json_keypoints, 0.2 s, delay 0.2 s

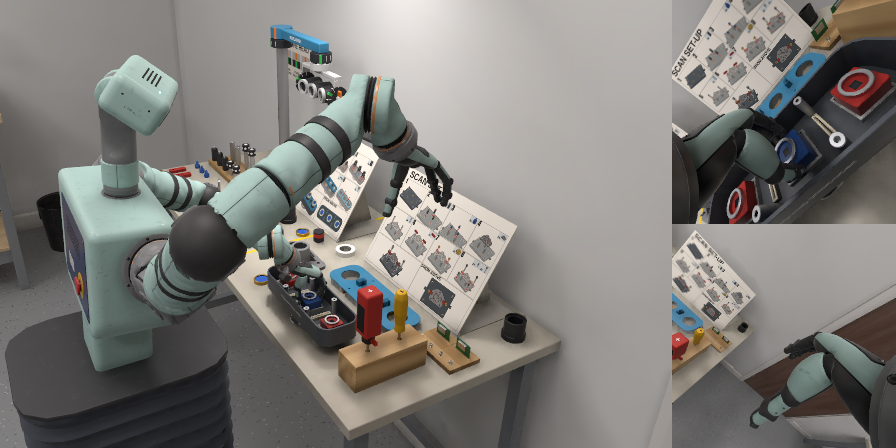R 391 -404 1323, 0 1 -100, 100 0 0, 81, tips 13 -10 103, 18 89 104, 3 90 105. L 445 58 862, -1 1 -100, -100 0 1, 36, tips 12 -15 104, 17 -64 105, 3 -64 105. Base. Camera -163 -1120 1746, 44 77 -46, 87 -49 1
{"right": {"points": [390.1, -405.4, 1443.1, 340.3, -404.3, 1322.9, 440.9, -404.2, 1323.3], "thumb": [12.7, -10.4, 103.3], "index": [17.8, 89.0, 104.3], "middle": [3.4, 89.6, 105.3]}, "left": {"points": [445.6, 56.3, 982.3, 416.5, 57.7, 862.5, 472.6, 57.8, 862.1], "thumb": [12.0, -15.2, 104.4], "index": [17.3, -63.6, 105.1], "middle": [3.0, -64.1, 105.0]}, "base": [0.0, 0.0, 0.000]}

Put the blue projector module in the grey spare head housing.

{"right": {"points": [390.6, -405.7, 1443.0, 340.7, -404.6, 1322.8, 441.3, -404.5, 1323.2], "thumb": [12.6, -10.3, 103.3]}, "left": {"points": [446.2, 55.8, 980.3, 424.4, 57.1, 860.5, 465.9, 57.1, 860.2], "thumb": [13.8, -42.4, 96.4], "index": [16.9, -45.1, 100.4], "middle": [3.4, -53.7, 102.2]}}
